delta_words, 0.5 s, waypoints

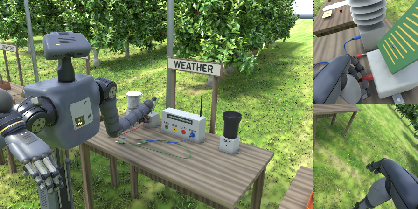R -295 409 608, 0 100 0, 89 0 -46, 96, tips 15 -12 123, 21 106 124, 4 106 125, -13 107 122, -28 104 102. L -77 768 1842, 29 91 30, 84 -9 -54, 1, tips 15 -36 106, 18 -57 108, 7 -45 63, -10 -43 56, -22 -41 51. Base. Camera 807, 0 32 95, 100 0 0

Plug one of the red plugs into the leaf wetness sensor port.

R right 2 up 1 away 2 tipaway 0t500500500 L left 3 up 6 near 3 tipaway 0 open 6t500505501i500497501m500500501r500500500l500500500 B500500500
